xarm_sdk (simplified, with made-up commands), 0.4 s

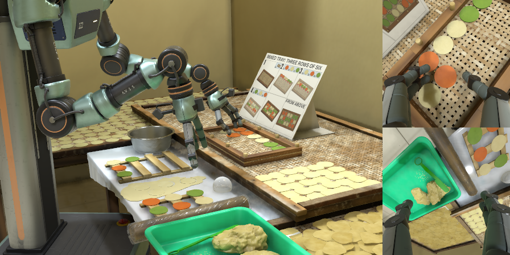R 452 -259 229, 20 0 -98, 0 100 0, 126, tips 0 -75 146, 12 74 147, -12 74 147. L 514 411 102, 49 -10 -86, -38 -92 -11, 62, tips 0 40 145, 12 -39 146, -12 -39 147. Base. Camera 599 -1537 653, -12 96 -27, 99 11 -5
right.set_servo_cartesian([452.4, -259.3, 228.5, 180.0, 11.6, -179.9])
right.set_gripper_position(850)
right.move_thumb(0.0, -74.9, 145.6)
right.move_index(11.5, 73.7, 146.7)
right.move_middle(-11.5, 73.7, 146.7)
left.set_servo_cartesian([513.8, 410.9, 102.5, -172.7, -29.5, -26.0])
left.set_gripper_position(417)
left.move_thumb(0.0, 40.0, 145.2)
left.move_index(11.5, -38.6, 146.5)
left.move_middle(-11.5, -39.4, 147.0)
base.move(0.0, 0.0, 0.0)

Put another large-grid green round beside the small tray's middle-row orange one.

right.set_servo_cartesian([452.4, -259.2, 228.6, 180.0, 11.7, -179.9])
right.move_middle(-11.5, 73.6, 146.8)
left.set_servo_cartesian([449.8, 390.0, 129.6, -172.7, -29.3, -35.7])
left.set_gripper_position(420)
left.move_thumb(0.0, 40.2, 145.2)
left.move_index(11.5, -38.4, 146.6)
left.move_middle(-11.5, -39.0, 147.0)
base.move(0.0, -0.1, 0.0)
